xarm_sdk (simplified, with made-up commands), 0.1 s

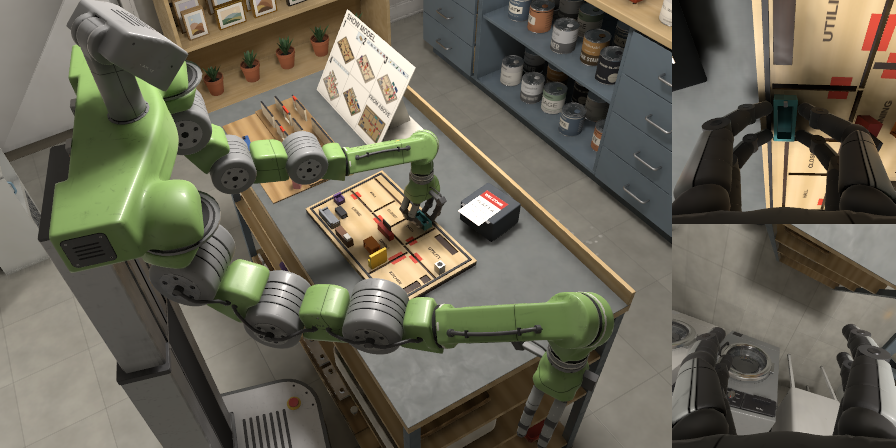R 624 -466 298, 0 0 -100, 76 64 0, 126, tips 18 -74 147, 18 74 147, -18 74 147, -18 -74 147. L 619 250 44, 0 0 -100, -94 -33 0, 28, tips 18 23 146, 18 -21 146, -18 -21 146, -18 22 146. Base. Camera 244 -926 1353, 8 68 -73, 97 -21 -10
right.set_servo_cartesian([624.3, -465.8, 298.0, 179.8, -0.1, 130.1])
right.set_gripper_position(850)
right.move_thumb(18.4, -73.8, 146.7)
right.move_index(18.4, 73.7, 146.7)
right.move_middle(-18.4, 73.7, 146.7)
right.move_ring(-18.4, -73.7, 146.7)
left.set_servo_cartesian([619.2, 249.9, 43.5, -179.9, 0.0, -70.7])
left.set_gripper_position(188)
left.move_thumb(18.2, 22.9, 146.0)
left.move_index(18.4, -20.9, 146.4)
left.move_middle(-18.4, -21.2, 146.1)
left.move_ring(-18.4, 22.5, 146.4)
base.move(0.0, 0.0, 0.0)

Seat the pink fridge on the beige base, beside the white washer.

right.set_servo_cartesian([624.0, -465.9, 297.9, 179.9, -0.1, 130.1])
left.set_servo_cartesian([612.9, 255.3, 67.7, -180.0, 0.1, -69.7])
left.set_gripper_position(210)
left.move_thumb(18.1, 22.8, 145.9)
left.move_index(18.4, -23.4, 146.4)
left.move_middle(-18.4, -23.6, 146.1)
left.move_ring(-18.4, 24.0, 146.4)
base.move(0.0, -0.1, 0.0)
